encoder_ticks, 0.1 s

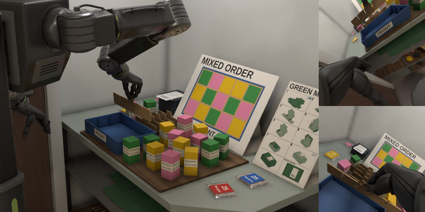R joints 95 26 -125 117 37 -77 137, 490 -82 165, 13 13 -98, 90 -43 6, 0, tips 12 32 105, 19 42 106, 6 43 106, -8 35 48, -18 35 43. L joints -45 9 -9 140 0 -62 1, 240 156 53, -8 0 -100, -98 21 8, 81, tips 13 10 103, 18 -89 104, 3 -90 105, -11 -90 102, -24 -88 86. Torso joints 799. Base. Camera -823 -977 678, 81 48 -33, 51 -86 0
3126,2339,627,3374,2474,1171,3612,0,12,32,105,19,42,106,6,43,106,-8,35,48,-18,35,43,1535,2145,1944,3639,2047,1347,2055,81,13,10,103,18,-89,104,3,-90,105,-11,-90,102,-24,-88,86,799,0,0,2048

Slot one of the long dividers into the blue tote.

3096,2302,600,3389,2443,1144,3678,0,15,49,100,18,38,104,4,36,102,-8,35,48,-18,35,43,1535,2145,1944,3644,2047,1343,2055,81,13,10,103,18,-89,104,3,-89,105,-11,-90,102,-24,-88,86,798,0,0,2048
